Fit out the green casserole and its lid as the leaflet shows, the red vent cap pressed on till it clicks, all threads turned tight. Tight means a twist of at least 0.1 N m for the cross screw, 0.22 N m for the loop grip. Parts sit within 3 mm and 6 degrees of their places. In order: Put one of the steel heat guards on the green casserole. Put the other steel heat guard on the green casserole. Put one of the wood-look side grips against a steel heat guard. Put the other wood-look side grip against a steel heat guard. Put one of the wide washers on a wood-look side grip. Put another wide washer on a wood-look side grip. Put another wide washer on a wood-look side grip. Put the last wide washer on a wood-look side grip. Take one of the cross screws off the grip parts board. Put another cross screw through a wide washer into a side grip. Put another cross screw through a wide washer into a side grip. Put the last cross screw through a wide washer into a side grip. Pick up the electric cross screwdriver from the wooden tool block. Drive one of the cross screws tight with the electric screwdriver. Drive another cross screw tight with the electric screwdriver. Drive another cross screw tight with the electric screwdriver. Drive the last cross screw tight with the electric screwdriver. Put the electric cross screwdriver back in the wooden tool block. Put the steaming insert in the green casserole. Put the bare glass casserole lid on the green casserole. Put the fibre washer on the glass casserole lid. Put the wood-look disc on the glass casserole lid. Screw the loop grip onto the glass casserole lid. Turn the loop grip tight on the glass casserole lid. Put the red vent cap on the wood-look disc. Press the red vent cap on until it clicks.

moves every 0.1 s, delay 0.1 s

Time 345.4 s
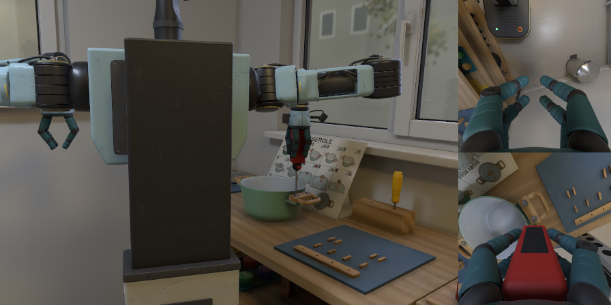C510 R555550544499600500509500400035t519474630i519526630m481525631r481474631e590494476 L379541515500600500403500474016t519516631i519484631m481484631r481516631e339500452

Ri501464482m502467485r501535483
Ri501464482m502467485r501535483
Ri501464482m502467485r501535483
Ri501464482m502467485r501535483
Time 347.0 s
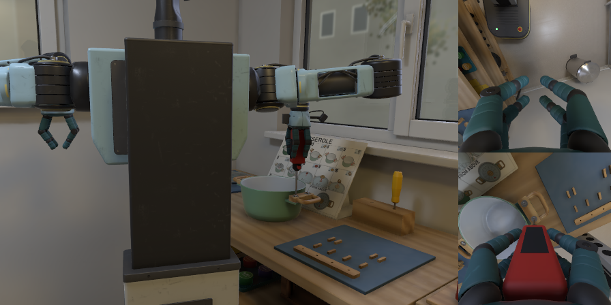C510 R555550544499600500509500400035t519474630i519526630m481525631r481474631e590494476 L379541516500600500403500474016t519516631i519484631m481484631r481516631e339500452

Ri502464482m502467485r502535483
Ri502464482m502467485r502535483
Ri502464482m502467485r502535483
Ri502464482m502467485r502535483
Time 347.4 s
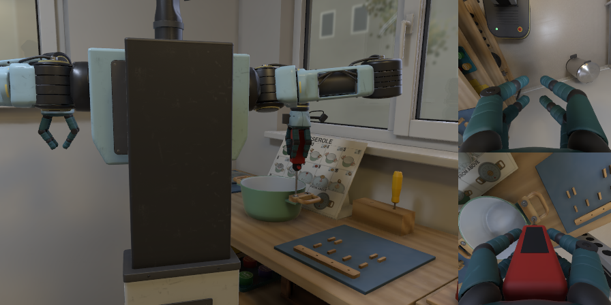C510 R555550544499600500509501400035t519474630i519526630m481525631r481474631e590494476 L379541515500600500403500474016t519516631i519484631m481484631r481516631e339500452

Ri502464482m502467485r502535483
Ri502464482m502467485r502535483
R500501499i502464482m502467485r502535483
Ri502464482m502467485r502535483
R500500499i502464482m502467485r502535483
Ri502464482m502467485r502535483
Ri502464482m502467485r502535483
Ri502464482m502467485r502535483
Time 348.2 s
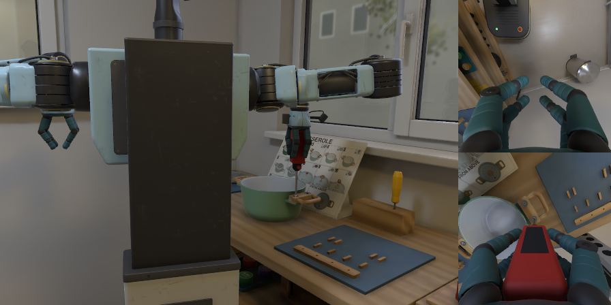C510 R555550544499600500509500400035t519474630i519526630m481525631r481474631e590494476 L379541515500600500403500474016t519516631i519484631m481484631r481516631e339500452

Ri502464482m502467485r502535483
Ri502464482m502467485r502535483
Ri502464482m502467485r502535483
Ri502464482m502467485r502535483
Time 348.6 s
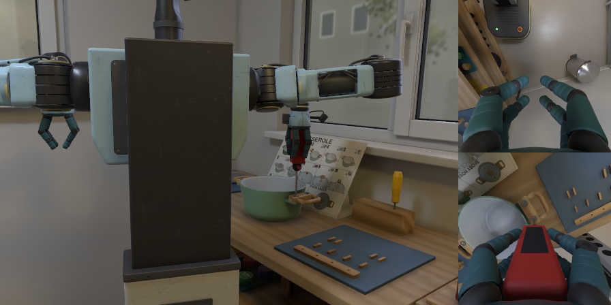C510 R555550544499600500509500400035t519474630i519526630m481525631r481474631e590494476 L379541515500600500403500474016t519516631i519484631m481484631r481516631e339500452

Ri502464482m502467485r502535483
Ri502464482m502467485r502535483
Ri502464482m502467485r502535483
Ri502464482m502467485r502535483
R500501499i502464482m502467485r502535483
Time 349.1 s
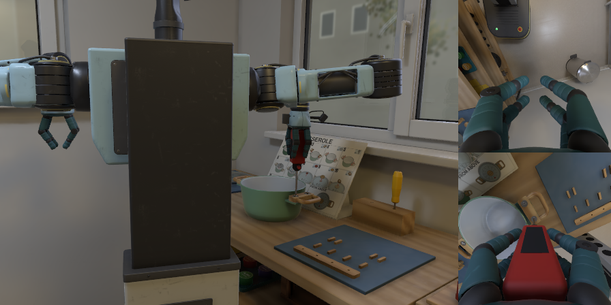C510 R555550544499600500509500400035t519474630i519526630m481525631r481474631e590494476 L379541515500600500403500474016t519516631i519484631m481484631r481516631e339500452

Ri502464482m502467485r502535483
Ri502464482m502467485r502535483
Ri502464482m502467485r502535483
Ri502464482m502467485r502535483
Ri502464482m502467485r502535483
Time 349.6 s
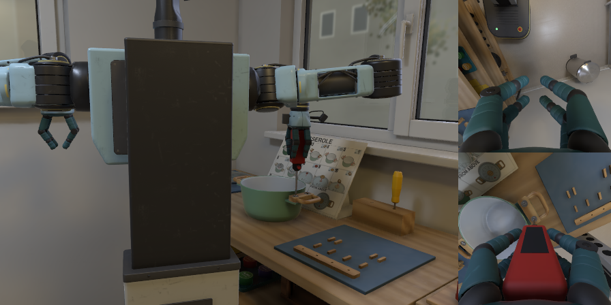C510 R555550544499600500509500400035t519474630i519526630m481525631r481474631e590494476 L379541515500600500403500474016t519516631i519484631m481484631r481516631e339500452

Ri502464482m502467485r502535483
Ri502464482m502467485r502535483
Ri502464482m502467485r502535483
Ri502464482m502467485r502535483
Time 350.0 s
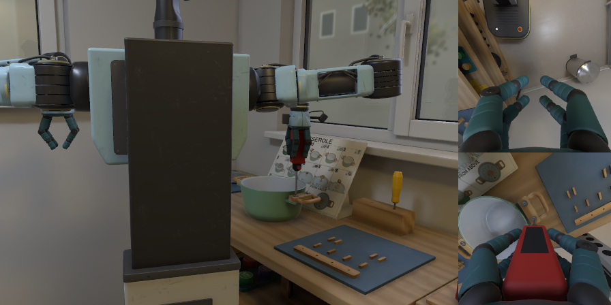C510 R555550544499600500509500400035t519474630i519526630m481525631r481474631e590494476 L379541515500600500403500474016t519516631i519484631m481484631r481516631e339500452

R501500499i502464482m502467485r502535483
Ri502464482m502467485r502535483
Ri502464482m502467485r502535483
Ri502464482m502467485r502535483
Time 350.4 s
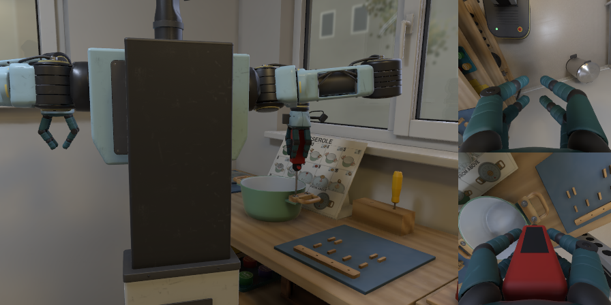C510 R555550545499600500509500400035t519474630i519526630m481525631r481474631e590494476 L379541516500600500403500474016t519516631i519484631m481484631r481516631e339500452

Ri502464482m502467485r502535483
Ri502464482m502467485r502535483
Ri502464482m502467485r502535483
Ri502464482m502467485r502535483
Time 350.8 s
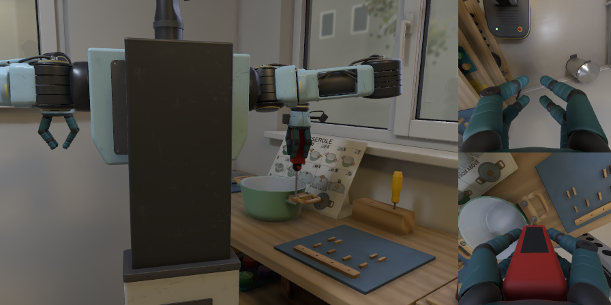C510 R555550545499600500509500400035t519474630i519526630m481525631r481474631e590494476 L379541515500600500403500474016t519516631i519484631m481484631r481516631e339500452

Ri502464482m502467485r502535483
Ri502464483m502467485r502535483
Ri502464483m502467485r502535483
Ri502464483m502467485r502535483
R500501498i502464482m502467485r502535483
Ri502464482m502467485r502535483
Ri502464482m502467485r502535483
R500501499i502464483m502467485r502535483
Ri502464483m502467485r502535483
Ri502464483m502467485r502535483
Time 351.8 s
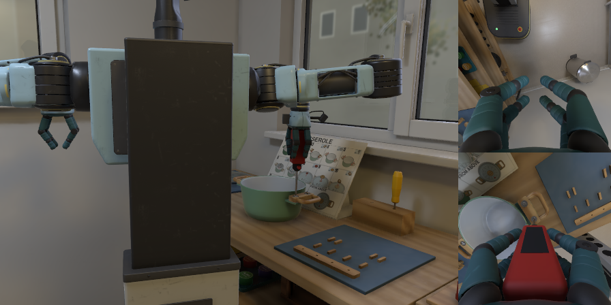C510 R555550544499600500509501400035t519474630i519526630m481525631r481474631e590494476 L379541515500600500403500474016t519516631i519484631m481484631r481516631e339500452

Ri502464483m502467485r502535483
Ri502464483m502467485r502535483
Ri502464483m502467485r502535483
Ri502464483m502467485r502535483
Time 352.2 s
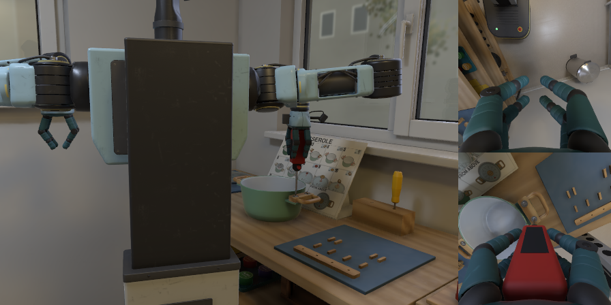C510 R555550544499600500509500400035t519474630i519526630m481525631r481474631e590494476 L379541515500600500403500474016t519516631i519484631m481484631r481516631e339500452

Ri502464483m502467485r502535483
R500500499i502464483m502467485r502535483
Ri502464483m502467485r502535483
Ri502464483m502467485r502535483
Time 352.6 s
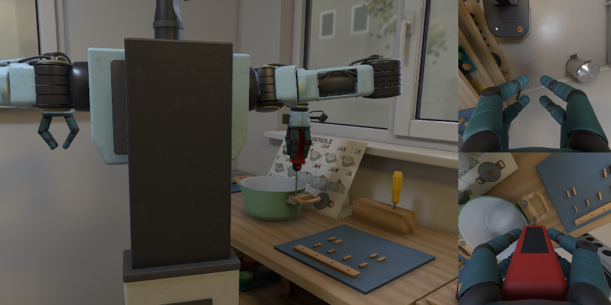C510 R555550545499600500509500400035t519474630i519526630m481525631r481474631e590494476 L379541515500600500403500474016t519516631i519484631m481484631r481516631e339500452

Ri502464483m502467485r502535483
Ri502464483m502467485r502535483
Ri502464483m502467485r502535483
Ri502464483m502467485r502535483
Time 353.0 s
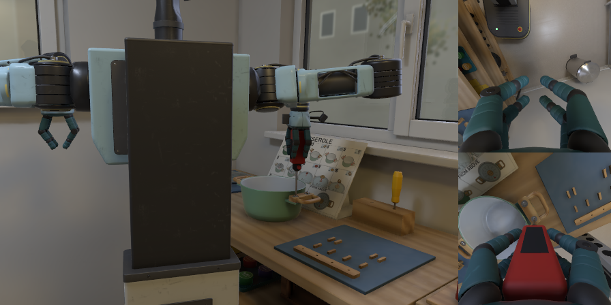C510 R555550545499600500509500400035t519474630i519526630m481525631r481474631e590494476 L379541515500600500403500474016t519516631i519484631m481484631r481516631e339500452

Ri502464483m502467485r502535483
Ri502464483m502467485r502535483
Ri502464483m502467485r502535483
Ri502464483m502467485r502535483
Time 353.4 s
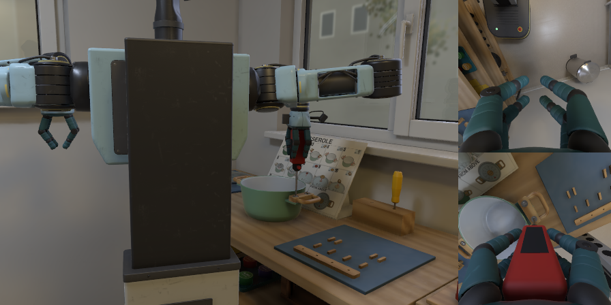C510 R555550545499600500509500400035t519474630i519526630m481525631r481474631e590494476 L379541515500600500403500474016t519516631i519484631m481484631r481516631e339500452

Ri502464483m502467485r502535483
Ri502464483m502467485r502535483
Ri502464483m502467485r502535483
Ri502464483m502467485r502535483
Ri502464483m502467485r502535483
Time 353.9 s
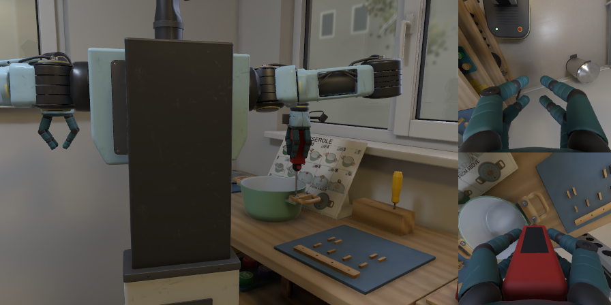C510 R555550545499600500509500400035t519474630i519526630m481525631r481474631e590494476 L379541515500600500403500474016t519516631i519484631m481484631r481516631e339500452

Ri502464483m502467485r502535483
Ri502464483m502467485r502535483
Ri502464483m502467485r502535483
Ri502464483m502467485r502535483
Ri502464483m502467485r502535483
Ri502464483m502467485r502535483
Ri502464483m502467485r502535483
R500501499i502464483m502467485r502535483
Ri502464483m502467485r502535483
Ri502464483m502467485r502535483
Ri502464483m502467485r502535483
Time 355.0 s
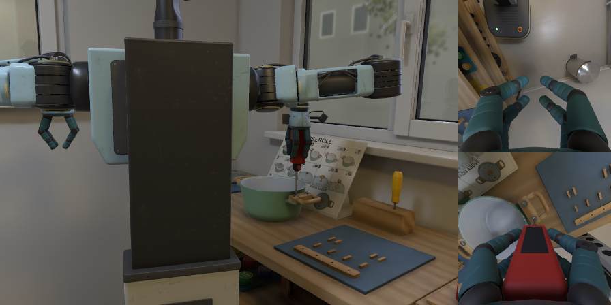C510 R555550544499600500509500400035t519474630i519526630m481525631r481474631e590494476 L379541515500600500403500474016t519516631i519484631m481484631r481516631e339500452

Ri502464483m502467485r502535483
Ri502464483m502467485r502535483
Ri502464483m502467485r502535483
R501500498i502464483m502467485r502535483
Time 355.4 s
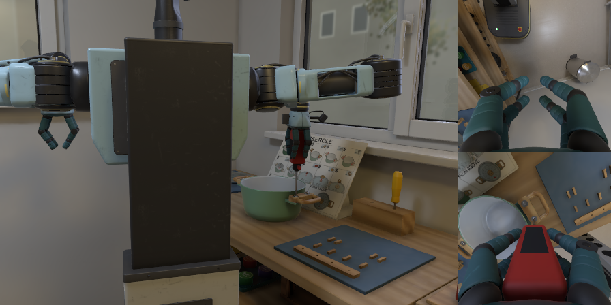C510 R555550545499600500509500400035t519474630i519526630m481525631r481474631e590494476 L379541515500600500403500474016t519516631i519484631m481484631r481516631e339500452

Ri502464483m502467485r502535483
Ri502465483m502467485r502535483
Ri502465483m502467485r502535483
Ri502465483m502467485r502535483
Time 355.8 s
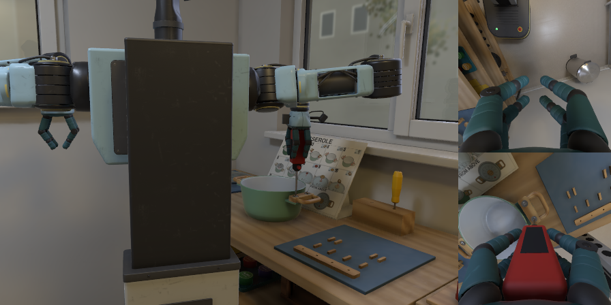C510 R555550544499600500510500400035t519474630i519526630m481525631r481474631e590493476 L379541515500600500403500474016t519516631i519484631m481484631r481516631e339500452

R500499499i502464483m502467485r502535483
R499498499499500500500i502465483m502467485r502535483
R499498499499498500500i502465483m502467485r502535483
R499498499500496500500i502464483m502467485r502535483
R499497498500497500500i502464483m502467485r502535483
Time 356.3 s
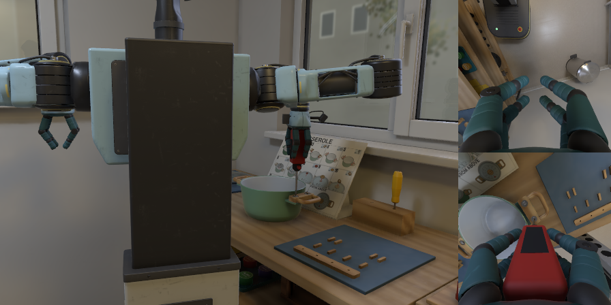C510 R555550545499600500512500401035t519474630i519526630m481525631r481474631e590494476 L379541516500600500403500474016t519516631i519484631m481484631r481516631e339500452

Ri502464483m502467485r502535483
R500495498i502464483m502467485r502535483
R500494498i502464483m502467485r502535483
Ri502464483m502467485r502535483
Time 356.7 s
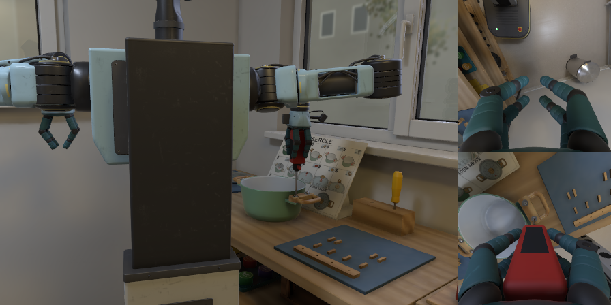C510 R555550544499600500513500401035t519474630i519526630m481525631r481474631e590493476 L379541516500600500403500474016t519516631i519484631m481484631r481516631e339500452

Ri502464483m502467485r502535483
R499498499i502464483m502467485r502535483
Ri502464483m502467485r502535483
Ri502464483m502467485r502535483
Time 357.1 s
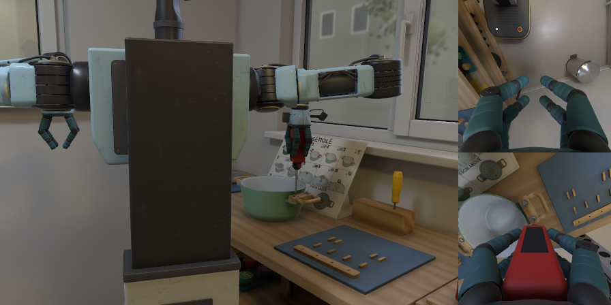C510 R555549544499600500513500401035t519474630i519526630m481525631r481474631e590493476 L379541516500600500403500474016t519516631i519484631m481484631r481516631e339500452

Ri502464483m502467485r502535483
Ri502464483m502467485r502535483
Ri502464483m502467485r502535483
Ri502464483m502467485r502535483
Ri502464483m502467485r502535483
Ri502464483m502467485r502535483
R499498499i502464483m502467485r502535483
Ri502464483m502467485r502535483
Ri502464483m502467485r502535483
Ri502464483m502467485r502535483
R501493500i502464483m502467485r502535483
R504486502i502464483m502467485r502535483
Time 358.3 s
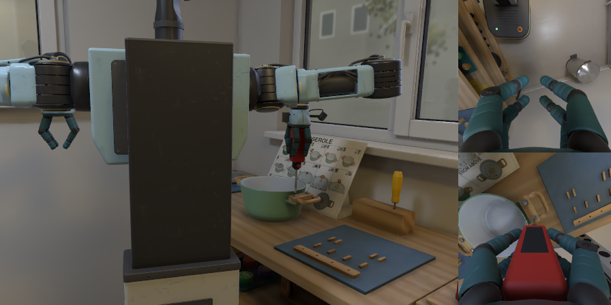C510 R555549544499600500513500401035t519474630i519526630m481525631r481474631e590494476 L379541516500600500403500474016t519516631i519484631m481484631r481516631e339500452

R513485509500501500500i502464483m502467485r502535483
R524488517500502499500i502464483m502467485r502535483
R530494522500503499500i502464483m502467485r502535483
R529497521i502464483m502467485r502535483
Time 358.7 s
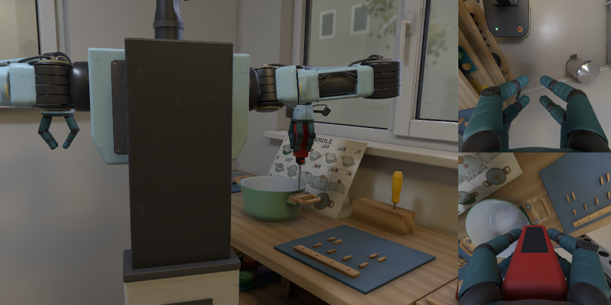C510 R561545549499600499511500401035t519474630i519526630m481525631r481474631e590494478 L379541515500600500403500474016t519516631i519484631m481484631r481516631e339500452

R520498515i502464483m502467485r502535483
R511498507i502464483m502467485r502535483
Ri502464483m502467485r502535483
R501498499i502464483m502467485r502535483
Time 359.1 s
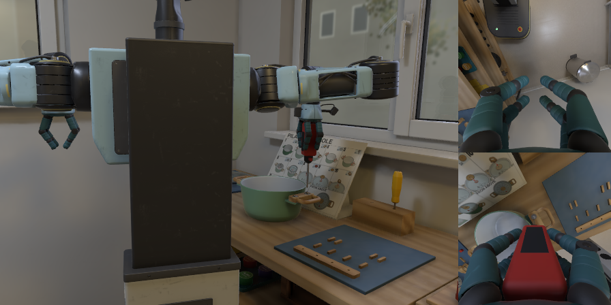C510 R566545553499600499510500401035t519474630i519526630m481525631r481474631e590494480 L379541516500600500403500474016t519516631i519484631m481484631r481516631e339500452

Ri502464483m502467485r502535483
Ri502464483m502467485r502535483
Ri502464483m502467485r502535483
Ri502464483m502467485r502535483
Ri502464483m502467485r502535483
Ri502464483m502467485r502535483
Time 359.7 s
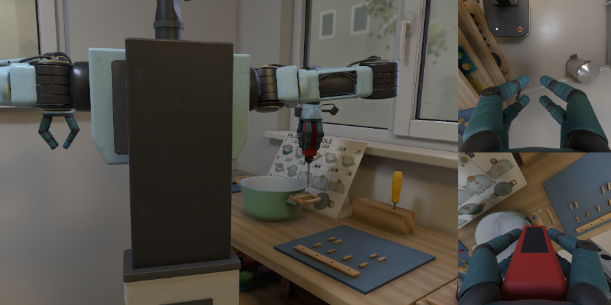C510 R566545553500600500510500401035t519474630i519526630m481525631r481474631e590494480 L379541516500600500403500474016t519516631i519484631m481484631r481516631e339500452

Ri502464483m502467485r502535483
R499499499i502464483m502467485r502535483
R499501499i502464483m502467485r502535483
R499503499i502464483m502467485r502535483
R499504498i502464483m502467485r502535483
R499504498i502464483m502467485r502535483
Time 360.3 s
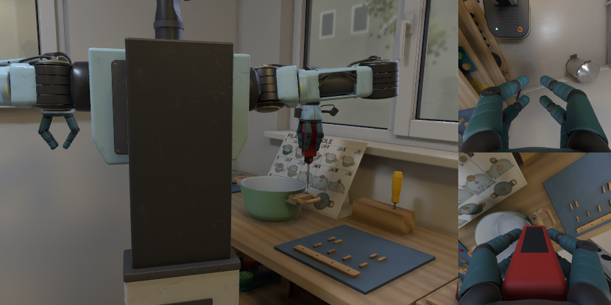C510 R566546553500600500510500401035t519474630i519526630m481525631r481474631e590494480 L379541516500600500403500474016t519516631i519484631m481484631r481516631e339500452

R500504498i502464483m502467485r502535483
R500505498i502464483m502467485r502535483
R500505498i502464483m502467485r502535483
R499504499i502464483m502467485r502535483
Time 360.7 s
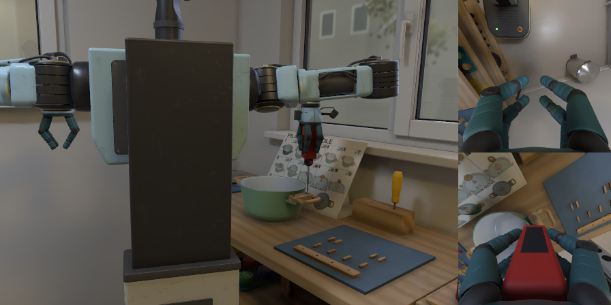C510 R566548553500600500510500401035t519474630i519526630m481525631r481474631e590494480 L379541516500600500403500474016t519516631i519484631m481484631r481516631e339500452

R499503499i502464483m502467485r502535483
Ri502464483m502467485r502535483
R500498499i502464483m502467485r502535483
R500498499i502464483m502467485r502535483
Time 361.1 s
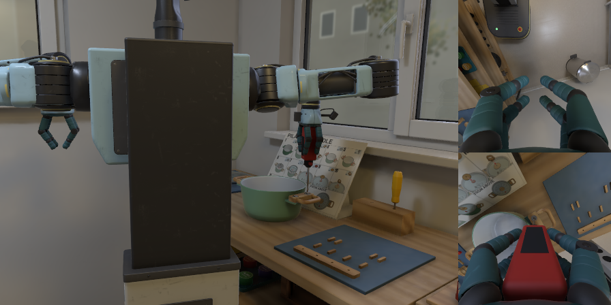C510 R566549553500600500510500401035t519474630i519526630m481525631r481474631e590494480 L379541515500600500403500474016t519516631i519484631m481484631r481516631e339500452

Ri502464483m502467485r502535483
Ri502464483m502467485r502535483
Ri502464483m502467485r502535483
Ri502464483m502467485r502535483
R499499498i502464483m502467485r502535483
R499501499i502464483m502467485r502535483
R499503499i502464483m502467485r502535483
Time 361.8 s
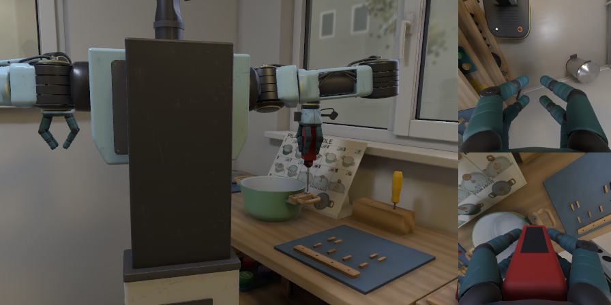C510 R566549553500600500510500401035t519474630i519526630m481525631r481474631e590494480 L379541516500600500403500474016t519516631i519484631m481484631r481516631e339500452

R500504499i502464483m502467485r502535483
R500504499i502464483m502467485r502535483
Ri502465483m502467485r502535483
R500503499i502465483m502467485r502535483
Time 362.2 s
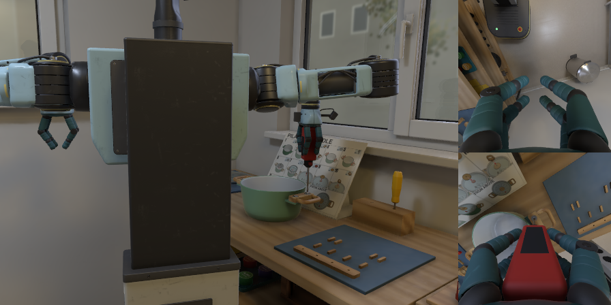C510 R566549553500600500510500401035t519474630i519526630m481525631r481474631e590494480 L379541515500600500403500474016t519516631i519484631m481484631r481516631e339500452

Ri502465483m502467485r502535483
Ri502465483m502467485r502535483
R501503499i502465484m502467485r502535483
Ri502465484m502467485r502535483
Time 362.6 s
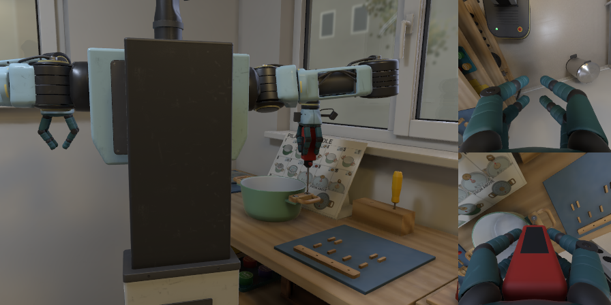C510 R566549553500600500510500401035t519474630i519526630m481525631r481474631e590494480 L379541515500600500403500474016t519516631i519484631m481484631r481516631e339500452

Ri502464484m502467485r502535483
Ri502464483m502467485r502535483
R500503499i502464483m502467485r502535483
R500503499i502464483m502467485r502535483
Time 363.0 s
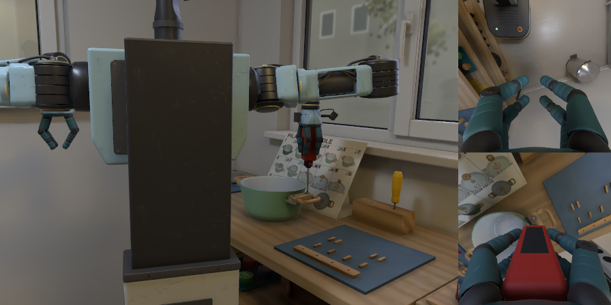C510 R566549553500600500510500401035t519474630i519526630m481525631r481474631e590494480 L379541515500600500403500474016t519516631i519484631m481484631r481516631e339500452

Ri502464483m502467485r502535483
Ri502464483m502467485r502535483
Ri502464483m502467485r502535483
Ri502464483m502467485r502535483
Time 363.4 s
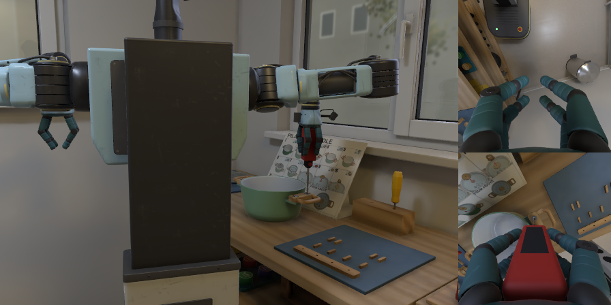C510 R566549553500600500510500401035t519474630i519526630m481525631r481474631e590494480 L379541515500600500403500474016t519516631i519484631m481484631r481516631e339500452

Ri502464483m502467485r502535483
Ri502464483m502467485r502535483
Ri502464484m502467485r502535483
Ri502465484m502467485r502535483
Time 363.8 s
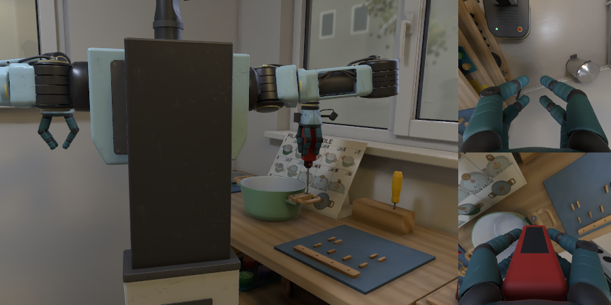C510 R566549553500600500510500401035t519474630i519526630m481525631r481474631e590494480 L379541515500600500403500474016t519516631i519484631m481484631r481516631e339500452

Ri502464483m502467485r502535483
Ri502464483m502467485r502535483
Ri502464483m502467484r502535482
Ri502465484m502467485r502535483
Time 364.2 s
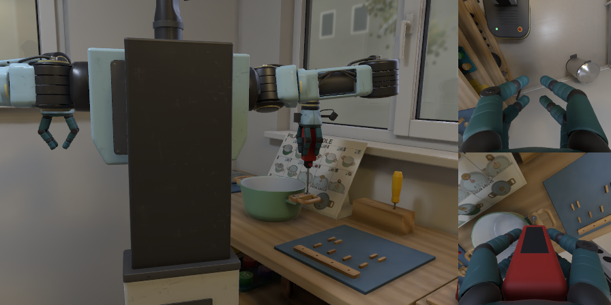C510 R566549553500600500510500401035t519474630i519526630m481525631r481474631e590494480 L379541515500600500403500474016t519516631i519484631m481484631r481516631e339500452

Ri502465484m502467485r502535483
R500502499i502464483m502467485r502535483
R500503499i502464483m502467485r502535483
Ri502464483m502467485r502535483
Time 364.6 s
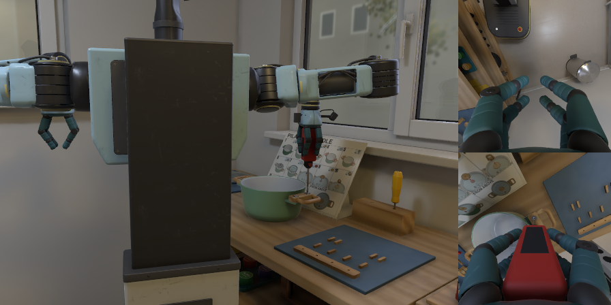C510 R566550553500600500510500401035t519474630i519526630m481525631r481474631e590494480 L379541515500600500403500474016t519516631i519484631m481484631r481516631e339500452

Ri502464484m502467485r502535483
Ri502465484m502467485r502535483
Ri502464484m502467485r502535483
Ri502464483m502467485r502535483
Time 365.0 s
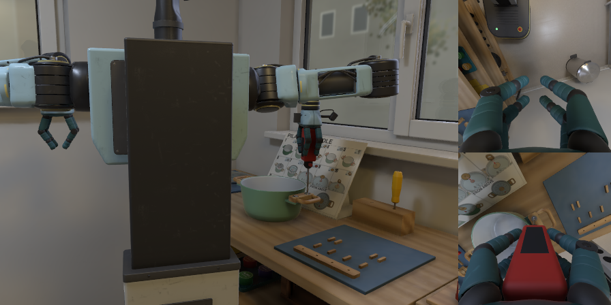C510 R566550553500600500510500401035t519474630i519526630m481525631r481474630e590494480 L379541515500600500403500474016t519516631i519484631m481484631r481516631e339500452

Ri502464483m502467485r502535483
Ri502464484m502467485r502535483
Ri502465484m502467485r502535483
Ri502465484m502467485r502535483
